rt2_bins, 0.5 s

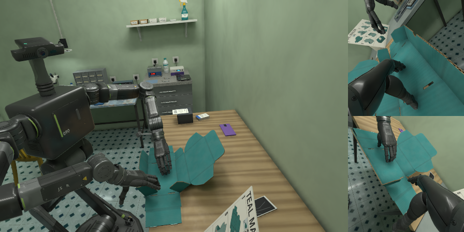R 455 -136 952, 1 0 -100, 63 78 1, 96, tips 15 -24 117, 21 116 120, 4 117 119, -13 118 115, -28 112 97. L 441 135 863, 18 4 -98, -36 93 -3, 96, tips 14 12 122, 20 -105 124, 3 -106 125, -12 -107 122, -28 -104 103. Base. Camera 805 -613 1548, -32 84 -44, 95 31 -8

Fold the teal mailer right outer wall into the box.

0 80 99 75 135 122 66 0 128 129 128 128 128 128 128 128 128 128 128 128 128 128 128 128 128 128 128 128 128 0 128 128 128 128 128 128 128 128 128 128 128 128 128 128 128 128 128 128
